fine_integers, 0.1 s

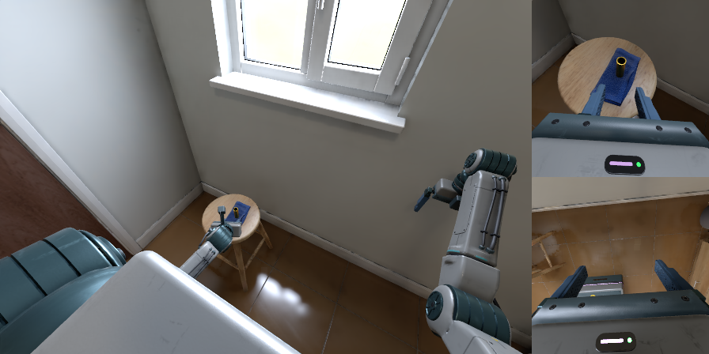R 725 -239 784, 0 0 -100, 0 -100 0, 110. L 488 421 560, 68 35 -65, 46 -89 0, 48. Camera 124 41 1329, 62 35 -70, 50 -87 0
72471,-23946,78378,31400,1,-7,11000,48772,42108,55969,-26069,-6375,-12095,4752

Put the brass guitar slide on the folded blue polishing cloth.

done
